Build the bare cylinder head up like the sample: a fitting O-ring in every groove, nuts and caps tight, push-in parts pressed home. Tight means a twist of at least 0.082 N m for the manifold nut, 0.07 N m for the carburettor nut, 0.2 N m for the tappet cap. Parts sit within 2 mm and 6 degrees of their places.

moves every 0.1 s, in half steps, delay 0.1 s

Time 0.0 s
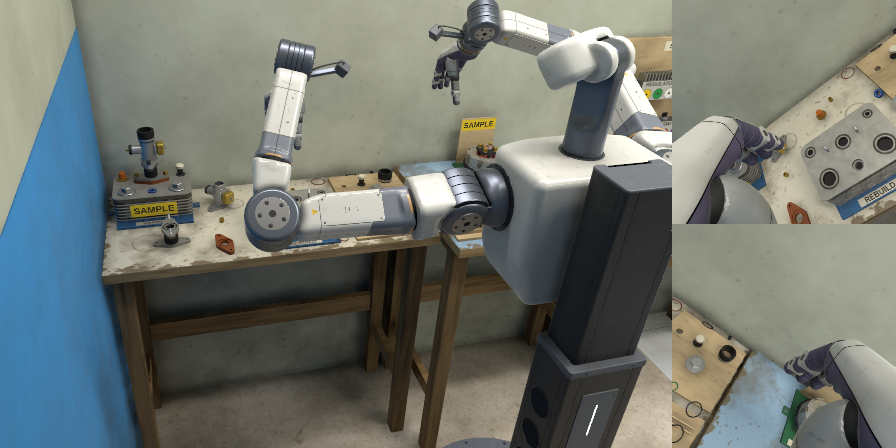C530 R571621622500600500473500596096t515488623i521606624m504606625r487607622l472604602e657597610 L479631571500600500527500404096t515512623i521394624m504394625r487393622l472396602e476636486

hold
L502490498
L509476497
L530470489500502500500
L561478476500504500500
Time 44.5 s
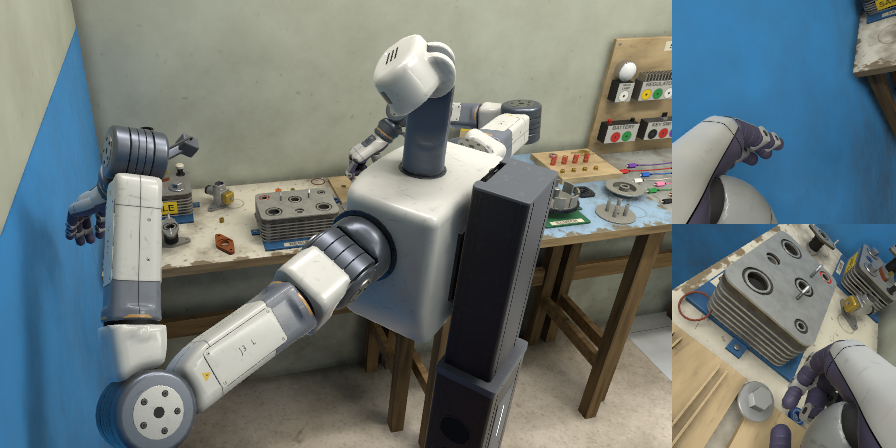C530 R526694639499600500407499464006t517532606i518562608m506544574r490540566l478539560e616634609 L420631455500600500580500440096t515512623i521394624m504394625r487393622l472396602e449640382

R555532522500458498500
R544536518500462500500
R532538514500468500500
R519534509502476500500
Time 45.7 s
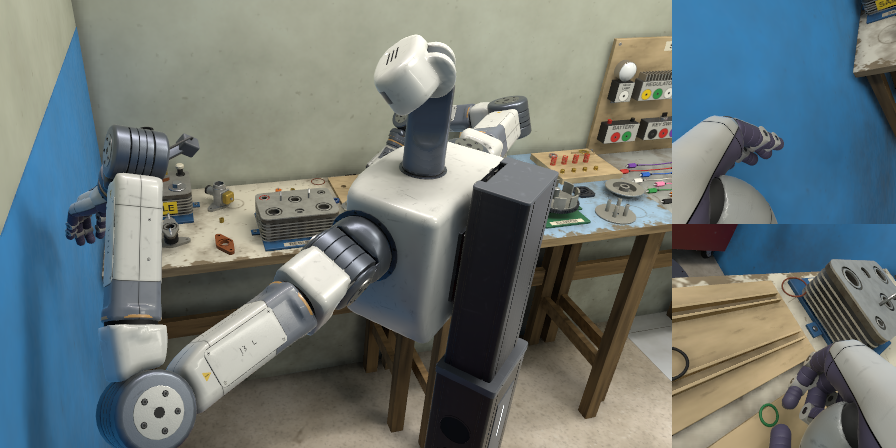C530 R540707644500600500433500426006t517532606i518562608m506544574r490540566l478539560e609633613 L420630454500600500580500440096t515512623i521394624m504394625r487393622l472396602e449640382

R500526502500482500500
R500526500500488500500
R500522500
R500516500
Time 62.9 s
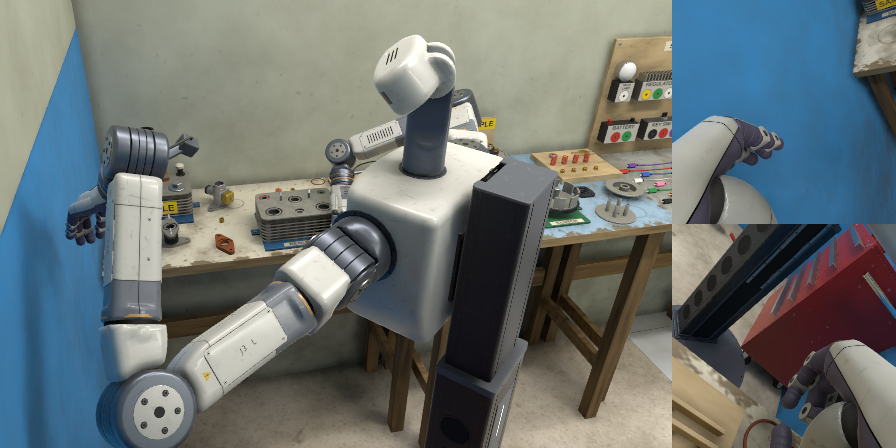C530 R513712592490598481527484405005t517532606i518562608m507544574r490540566l479539559e580634623 L420631455500600500580500440096t515512623i521394624m504394625r487393622l472396602e449640382

Re494498501
hold
hold
R500500498
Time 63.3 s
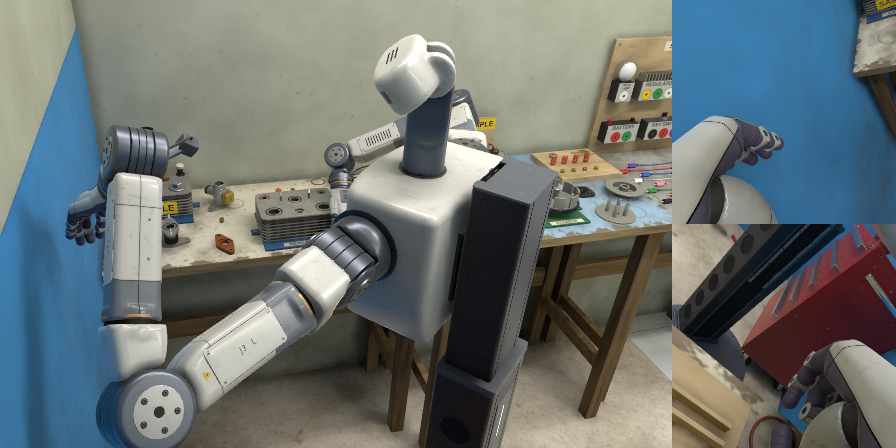C530 R513714592489597480528484405005t517532606i518562608m507544574r490540566l479539559e579634623 L420630455500600500580500440096t515512623i521394624m504394625r487393622l472396602e449640382

hold
R500500500t500504501i500495500
hold
Rt500504500i500495500
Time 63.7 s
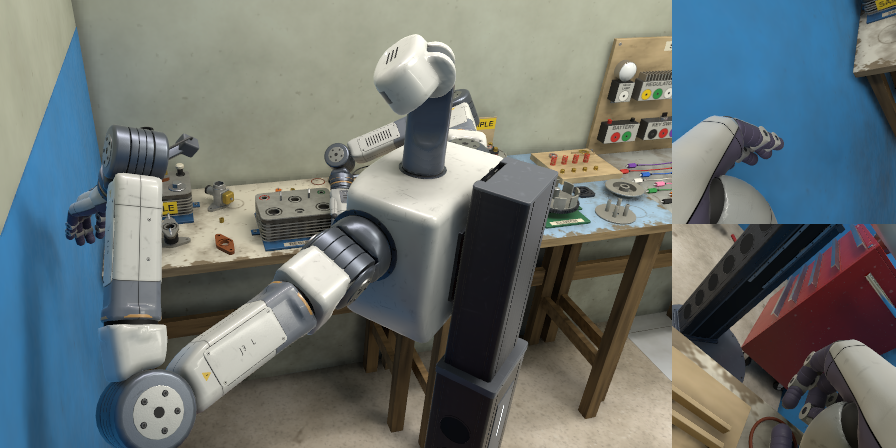C530 R513714591489597480528484405004t517533606i518561608m507544574r490540566l479539559e579635623 L420631455500600500580500440096t515512623i521394624m504394625r487393622l472396602e449640382

Ri500495500
Ri501495500
Rt500496500i501495499
Rt500500499i500498498m500500499
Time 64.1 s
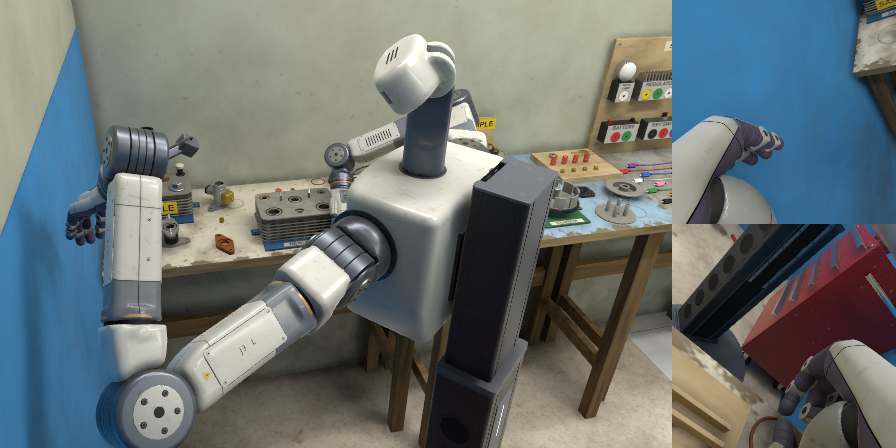C530 R513714592489597480528484405000t517537606i519555608m507544574r490540566l479539559e579635623 L420631455500600500580500440096t515512623i521394624m504394625r487393622l472396602e449640382

Rt500503500i500498499m499500500
Rt500504500i500499500
Rt500504501
Rt500504500
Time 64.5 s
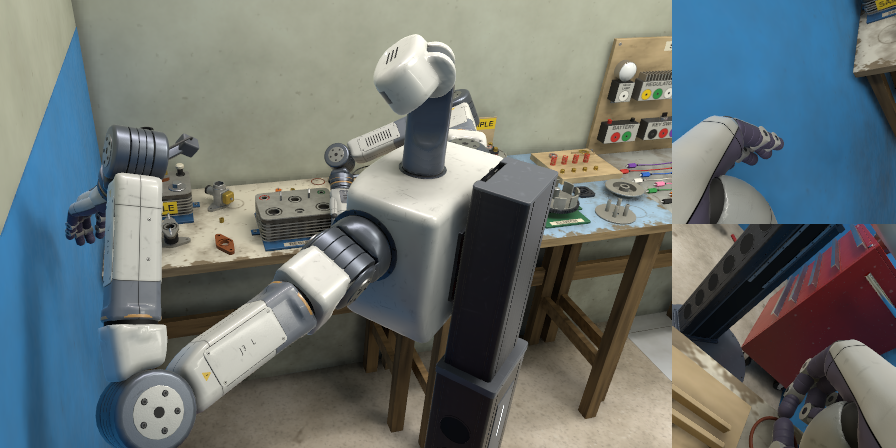C530 R513714592489597480528484405000t517538606i519552607m506544574r490540566l479539559e579635623 L420631455500600500580500440096t515512623i521394624m504394625r487393622l472396602e449640382

Rt500504500i500499500
Rt500501499i500498499
Rt501502498i501497498m501500497r500501498l500500498
R500494500r500500497l500500497
R500488500m500500497r500500497
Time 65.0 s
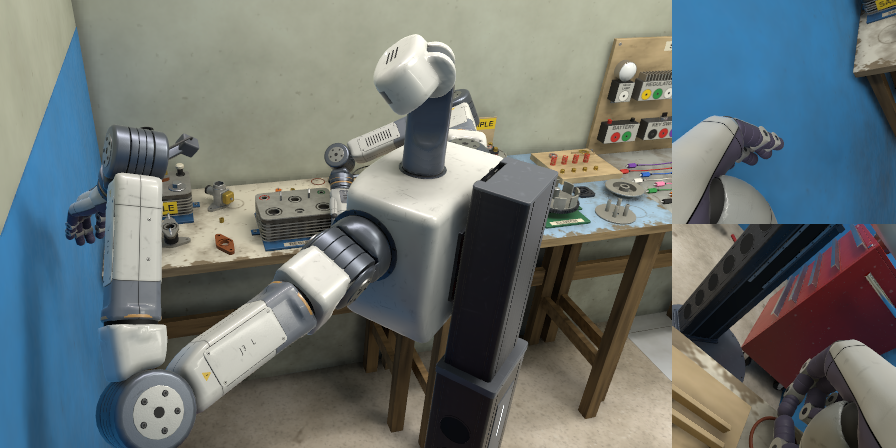C530 R513714592489597480528484405000t517540606i519552608m506544574r490540565l479539559e579635623 L420631455500600500580500440096t515512623i521394624m504394625r487393622l472396602e449640382

R500482500i500497499m500500497r500500497l500501498
R500478500r500501498l500501498
R500476500m500500498
R500476500r500501499
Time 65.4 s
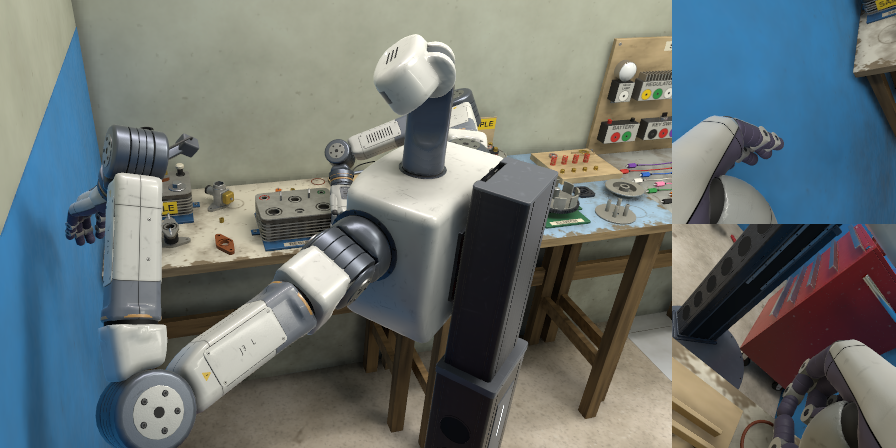C530 R513711592489597480528484405000t518540606i519551607m506544569r490541562l479540556e580634623 L420631455500600500580500440096t515512623i521394624m504394625r487393622l472396602e449640382

hold
R498494500t500502499i500499499
hold
hold
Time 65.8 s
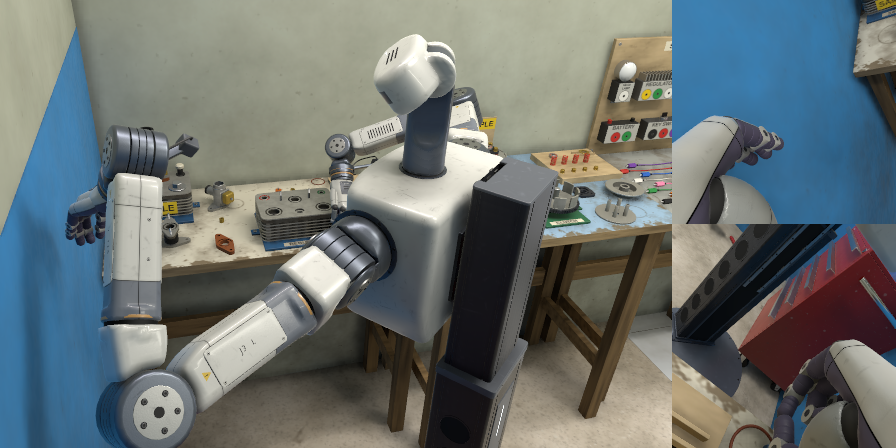C530 R513707591489597480528484405000t517540606i519551607m506544569r490541561l478540555e581633623 L420631455500600500580500440096t515512623i521394624m504394625r487393622l472396602e449640382

hold
R505496507t500501499i500500499
R508494512t500497500i499504500m500500502r500500502l500500502
R507494509t500493501i499509501r500499504
Rt501492502i499510501m500500502r500499505l500500503
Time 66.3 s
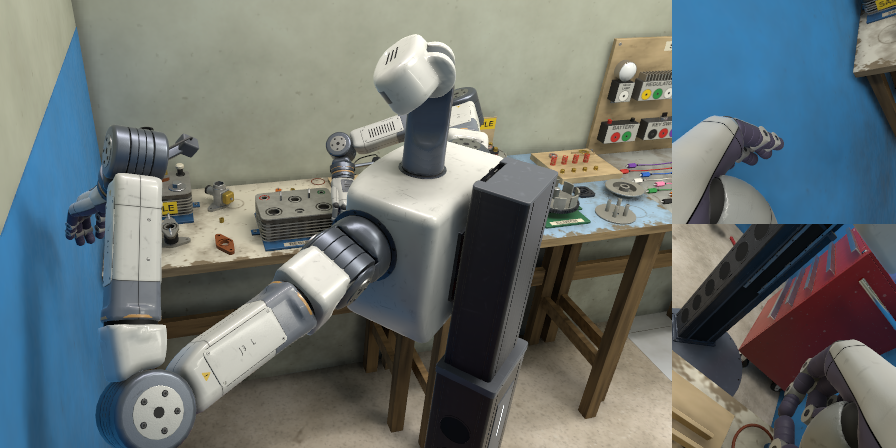C530 R514707593489597480528484405000t517538606i519554607m506544570r490541562l478540556e582633623 L420631455500600500580500440096t515512623i521394624m504394625r487393622l472396602e449640382

Rt500495500m500500502r500499503
Rm500500502
Rm500500502l500499501
R500496500502502500500m500500503
R500490500502504500500i500499500m500500502
